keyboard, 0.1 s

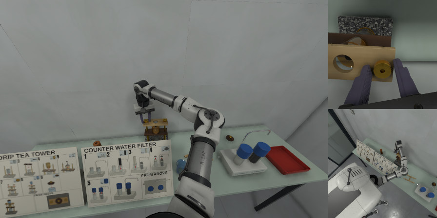R -113 453 529, 1 100 0, -94 1 -34, 35. Base. Camera 700, 0 57 82, 100 0 0

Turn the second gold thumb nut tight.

> x35
